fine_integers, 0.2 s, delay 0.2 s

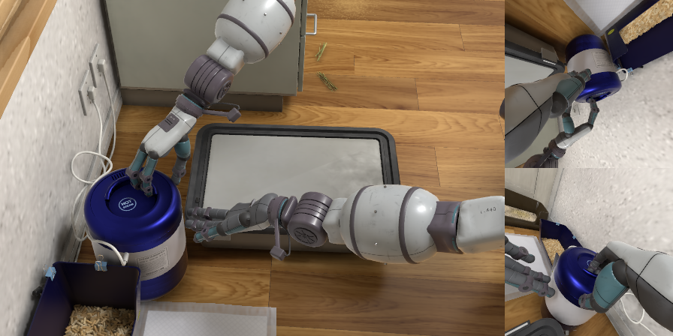R 840 -585 250, 26 7 -96, 97 -5 26, 53, tips 21 21 153, 28 94 155, 6 95 153. L 839 -460 315, 49 -76 42, -2 47 88, 35, tips 72 -128 91, 38 -177 119, 6 -191 125. Camera 1369 351 1396, -45 -53 -72, -76 65 -1
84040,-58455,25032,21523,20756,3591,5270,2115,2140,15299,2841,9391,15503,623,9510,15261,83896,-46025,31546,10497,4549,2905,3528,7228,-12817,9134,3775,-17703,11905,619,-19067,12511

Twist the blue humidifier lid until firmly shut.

83943,-58171,24720,21401,20944,3788,3750,1716,6441,13999,2924,6322,14625,612,8120,15075,83988,-46057,31546,10517,4552,2902,3510,7213,-12822,9135,3822,-17742,11892,632,-19299,12186
